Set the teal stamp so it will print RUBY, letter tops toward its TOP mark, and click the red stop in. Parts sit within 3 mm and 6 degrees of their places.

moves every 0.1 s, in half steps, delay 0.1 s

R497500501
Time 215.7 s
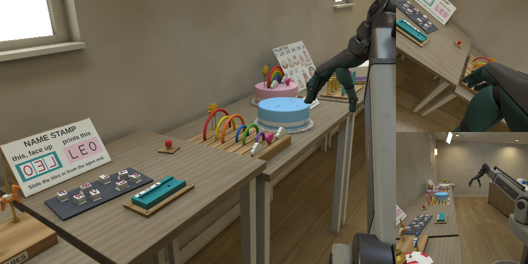C520 R575563460500600500430500571093t515490622i521603619m504605623r487605619l472601598e590523422

Rm500499500
Ri498500500m500485501r500493502l500498501
Ri496500500m500461494r500464501l501481507
Ri495500500m501442477r501442485l504457503
Rm502448466r503438464l509439482
Rm502469470r504460461l509451468
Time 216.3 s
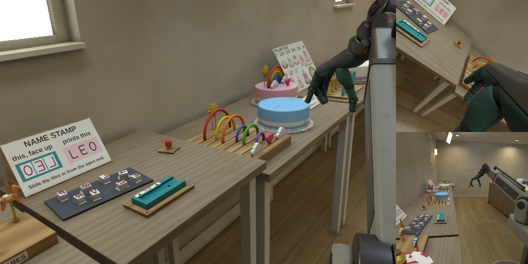C520 R575563461500600500430500571080t515490622i518603619m504567618r487572621l473582605e590523422

Ri499500500r503483471
Rm501497493r501496487l503492483
Rl502498494
Rr500500498 B504500500
Rr500500498l501500498 B514500500
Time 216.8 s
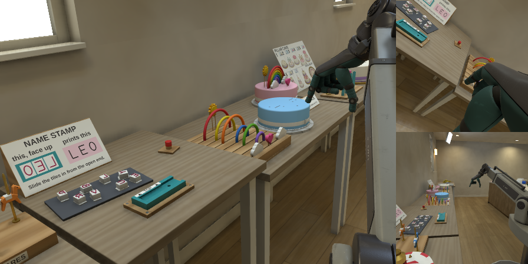C520 R575563461500600500430500571065t515490622i516603619m506537587r491532580l481532572e590523422

Rl501500499 B522500500
B520500500
hold
hold
hold
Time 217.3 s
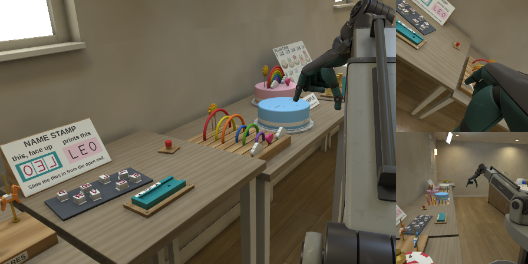C520 R570563467500600499430501571065t515490622i516603619m506537587r491532578l482532571e584523428

hold
hold
R477500514503500497500t500503500i500498501
R457498524506500494500t500506500i500495502
R430498536511500491500t500509500i500492502
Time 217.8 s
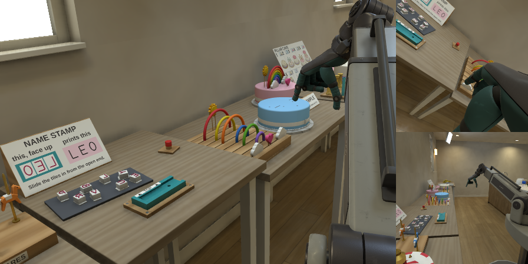C520 R567563468502600501430500571063t515492622i516602619m506537587r491532578l482532571e583523428

R409498547516500490500t500510500i499490502
R391498553518500491500t500511500i499490502
R378500560522500490500t500511500i500494501
R372502560523500493500t500511500i500495501
R367502556523500495500t500509500i500494501
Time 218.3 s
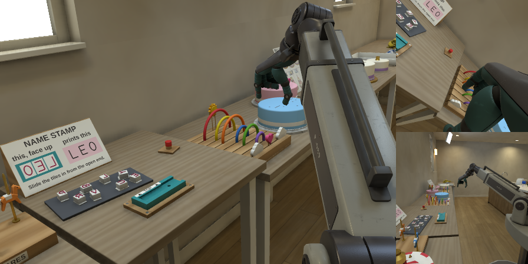C520 R540563482511598516430496571041t515507622i515589622m506537587r491532578l482532571e559524434

R366502552522498497500t500507500i500492501
R365506547521498498500i500490501
R365508543518498502500t500504500i500492500
R365508541516498503500t500504500
R364512538515498505500t500505500i500499500
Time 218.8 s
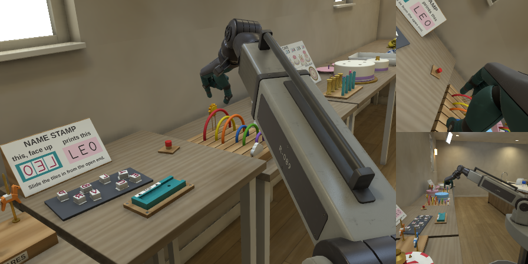C520 R508564495514594532429487569027t515516622i515579623m507536587r491532578l482532571e528528439

R366514533513498504500t500499500i500498500
R368516527511498506500t500499500
R371518522508498507500t500501500
R374522519506498508500t500503499i500495500
R380524514502496507500t502517496i502481497m500499497r500499497l501500498
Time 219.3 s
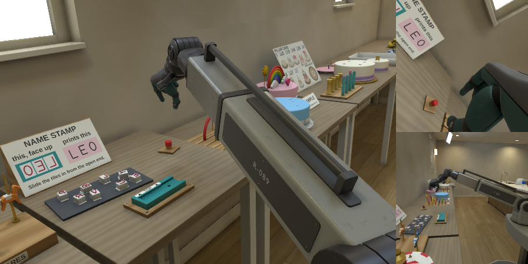C520 R468568505510590543429477566022t515519622i515575623m507536587r491532578l482532571e499534445

R399526508499480497500t500501500i500499500m499500500r500499500l501500500
R420526500497462489500i499505500
R437526493494452486500m500500501r500500501
R448526485490450484500
R457530482486448485500
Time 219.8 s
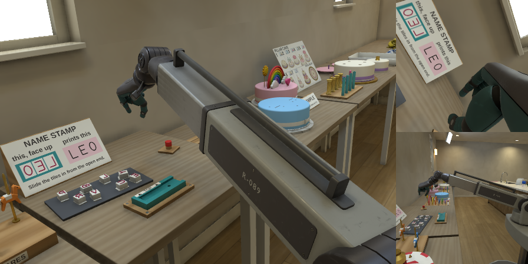C520 R445575505505591542412484544019t515521622i515573623m506536587r491531578l482532570e482538452

R463532478483446486500i500501500
R471536474481446488500
R476542471478446489500
R482548471478446491500
R488550471479448493500
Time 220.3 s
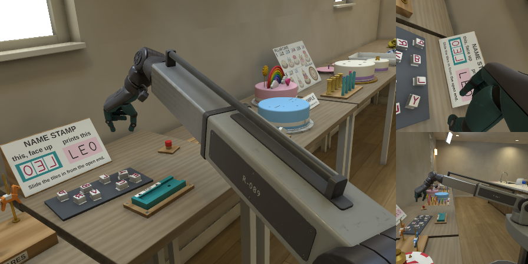C520 R436585497499596527400500497020t515520622i515574623m506536586r491531578l482532571e476540465

R496552473480452496500
R500550479484458497500
R502548488490474499500
R499540496
R500522500498498499500
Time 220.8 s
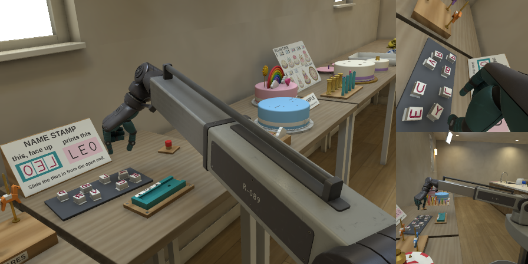C520 R434599491495599513407500464020t515520622i515574623m506536586r491531578l482532571e473550476

hold
hold
R500500500
R500502500
R499512502
R499524504
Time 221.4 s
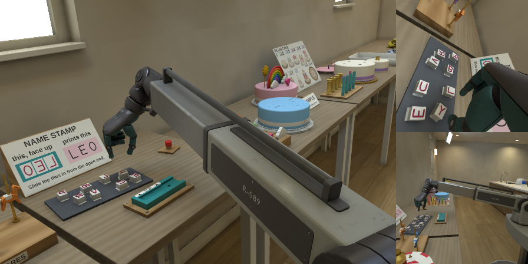C520 R434601491495599513407500463020t515520622i515574623m506536586r491531578l482532571e473553476

R499536504500498500500
R499544504
R499546504
R499542502
R500536500
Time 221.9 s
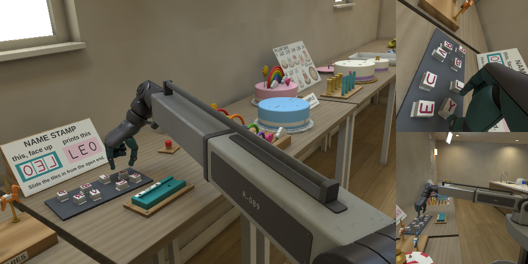C520 R434611491495599513407500462020t515520622i515574623m506536586r491531578l482532571e473562477

R500526500
hold
R500504500
hold
hold
Rt500502500i500499500
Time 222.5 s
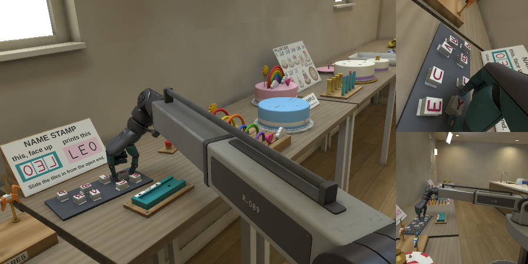C520 R434617491495599513407500462020t515520622i515574623m506536586r491531578l482532571e473567477

R499498502t500506500i500496500
hold
Rt500505500i500497500
Rt500504500i500496500
Rt500504500
Rt500504500i500496500
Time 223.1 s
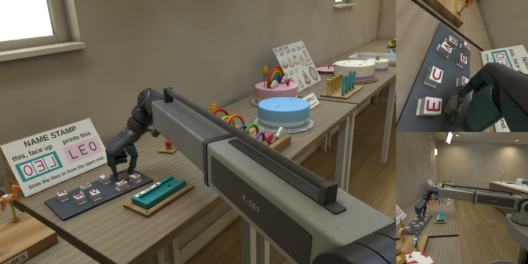C520 R434616491495599513407500462010t515527622i515569623m506536586r491531578l482532571e473567477

Rt500505500i501495500
Rt500504498i500495499r500500499
Rt501512496i502486498m500499497r500499496l501500497
Rt502520492i503478495m500498496l502499496
Rt503522492i504477494m500498496r500499496
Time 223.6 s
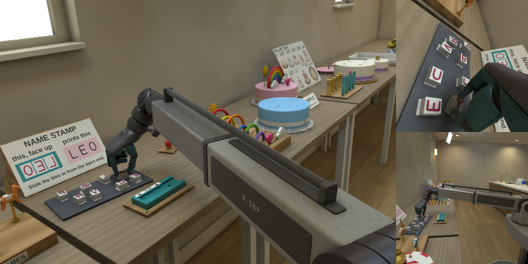C520 R434616491495599513407500462006t515530622i515566623m506536585r492531577l482532569e473567477

R500498500t503524491i504477494m500498496r500499496l502499496
R500488500m500498496r500499496l501499496
R500476500m500499496r500499496l501499496
R504468499498502499500m500499496r500499496l501499496
R509464497498508499500m500499496r500499496l501500497
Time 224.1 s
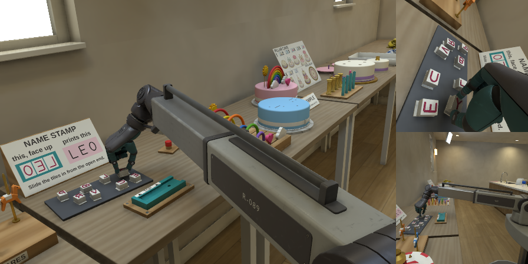C520 R434613491495599513407500463005t515529622i519564623m506533579r492529572l483530563e473564477

R522466490499520496500i500479494m501499496r500499496l501500497
R537474482500530494500t505525491m501499496r500499496
R554484475499542491500
R566490471497554489500i503480494m500500497r500500496l500501499
R569496469500558487500
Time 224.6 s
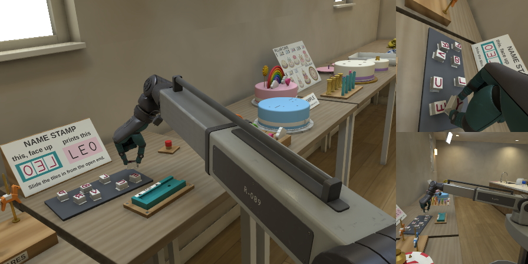C520 R442606488503599512401504485004t516528623i516563622m507532574r492528567l484530559e480557467

R570500470500558487500
R570502470498558487500t502525490m500501498r500500497l500501500
R569502469498556487500
R561506473500550487500
R553512479499544489500
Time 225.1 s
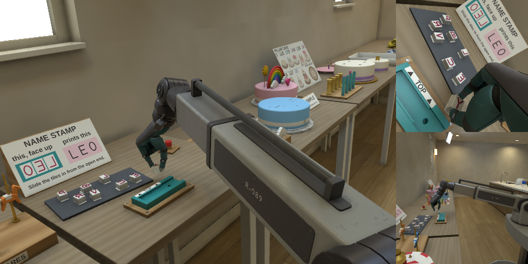C520 R464606478520598504411516543004t516530622i515565623m507533570r492528564l483531557e491555447

R541516484499534491500
R525516489498520493500
R510512495499510496500
hold
R499500502
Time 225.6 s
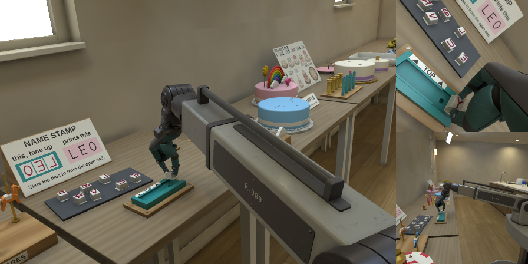C520 R472609474525597498424521562004t516530622i515565623m507533570r492528564l483531557e494557439

hold
hold
hold
R503508499504494495500
R503514497505490491500t502523490i504477493r499501499
R503514499504494495500
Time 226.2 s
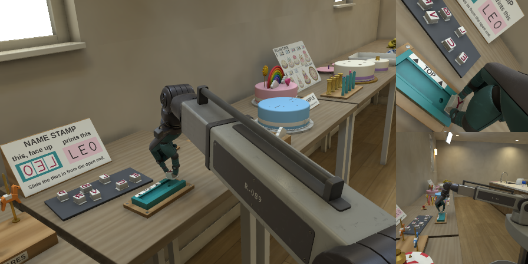C520 R473610474527596500423522560004t516530622i515565623m507533570r492528564l483531557e494558438

R500510500
R497506503
R496504505501500503500
R499504502507500511500
R501504496513500517500
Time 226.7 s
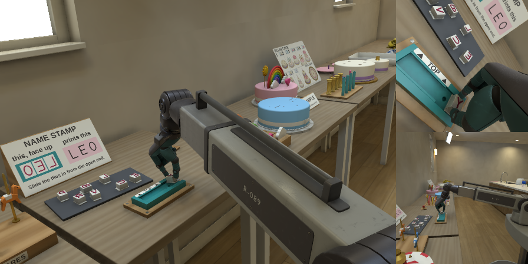C520 R472612474529596502422522559004t516530622i516566623m507533570r492529564l483531557e494560438

R502506494515500518500
R502506494513500517500
R499506491508500513500
R494506487504500508500
R488504484
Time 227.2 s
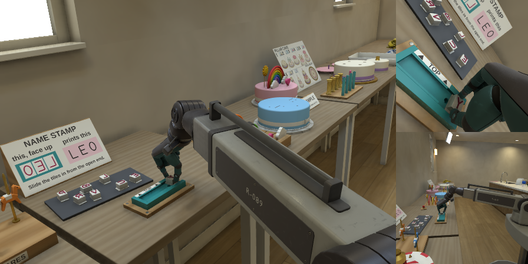C520 R472613473514598514420503560004t516530622i516565623m507533570r492529564l483531557e501565430

R482504477
R473504466
R463504457
R461504452
R461504452
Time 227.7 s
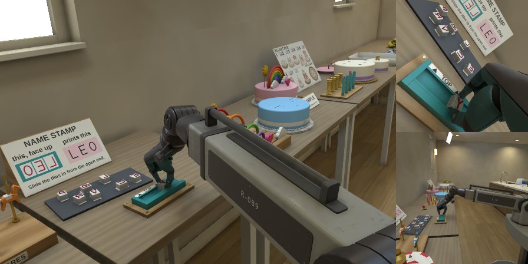C520 R466613465513598515420501560004t516530622i516565623m507533570r492529564l483531557e497565422

R461502452
R462502454
R472504468
R487504483
R494504494
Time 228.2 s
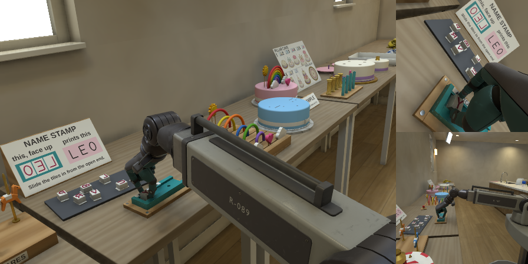C520 R457613453513598515420501560004t516530622i516565623m507533570r492529564l483531557e490565412

hold
hold
R497502501t501512496i501488497r500500499
Rt501500500i501500500r500501500
R499502502t500499500i500501500r499500500
